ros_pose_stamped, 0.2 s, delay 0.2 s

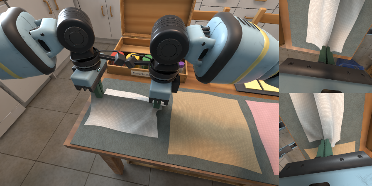R 472 -54 74, 0 0 -100, 98 -18 0, 2. L 512 134 75, 0 0 -100, -98 19 0, 2. Base. Head 0 50. Camera 234 0 408, 64 0 -77, 0 -100 0
right_pose: {position: {x: 0.4716, y: -0.0542, z: 0.0744}, orientation: {x: -0.768, y: -0.640, z: -0.001, w: 0.002}}
right_gripper: {position: 0.0020}
left_pose: {position: {x: 0.5120, y: 0.1339, z: 0.0751}, orientation: {x: 0.637, y: -0.771, z: 0.001, w: 0.001}}
left_gripper: {position: 0.0020}
base: {forward: 0.0000, left: 0.0000, turn_left: 0.000}
head: {pan: 0.002, tilt: 0.871}

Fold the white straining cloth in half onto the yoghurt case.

right_pose: {position: {x: 0.4716, y: -0.0539, z: 0.1165}, orientation: {x: -0.768, y: -0.640, z: 0.000, w: 0.001}}
right_gripper: {position: 0.0000}
left_pose: {position: {x: 0.5117, y: 0.1345, z: 0.1177}, orientation: {x: 0.637, y: -0.771, z: 0.000, w: 0.000}}
left_gripper: {position: 0.0028}
base: {forward: 0.0002, left: -0.0001, turn_left: 0.000}
